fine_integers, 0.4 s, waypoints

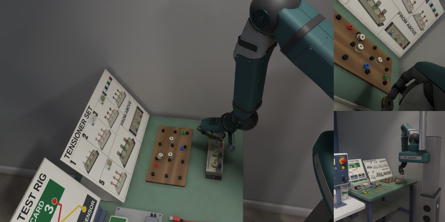R 353 -321 955, -11 -17 -98, 84 -54 0, 8, tips 18 30 106, 18 63 108, 6 45 65. Camera 476 310 1824, 4 -66 -75, -100 1 -6
35327,-32084,95451,26630,14451,-2698,807,1786,3047,10581,1823,6255,10778,626,4454,6505

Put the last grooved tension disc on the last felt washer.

32798,-33022,93984,27086,13719,-2838,458,1753,3109,10518,1884,5858,10619,627,4404,6537
